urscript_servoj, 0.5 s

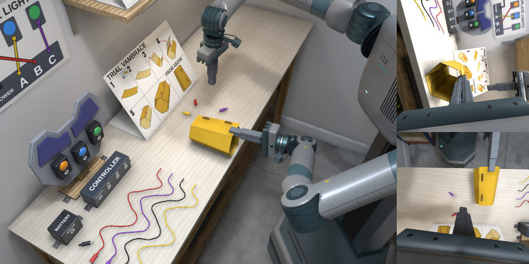R joints 90 63 -89 112 -90 91 -81, 542 -373 204, 0 0 -100, 76 65 0, 0. L joints 68 4 -124 114 -31 -83 17, 508 -196 106, 76 -63 -14, 9 -11 99, 1. Torso joints 799. Base. Camera 832 626 1090, -15 -65 -75, -97 23 0
servoj([1.5774, 1.0990, -1.5502, 1.9627, -1.5621, 1.5907, -1.4157]) # right
rq_move(255) # right
servoj([1.1857, 0.0612, -2.1692, 1.9960, -0.5427, -1.4419, 0.2993]) # left
rq_move(253) # left
set_torso([0.799])
set_base([0.000, 0.000, 0.0000])

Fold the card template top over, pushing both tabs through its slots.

servoj([1.5769, 1.0998, -1.5497, 1.9617, -1.5605, 1.5912, -1.4176]) # right
rq_move(135) # right
servoj([1.1844, 0.0600, -2.1693, 1.9940, -0.5421, -1.4413, 0.2992]) # left
rq_move(196) # left
set_base([0.000, 0.000, 0.0001])
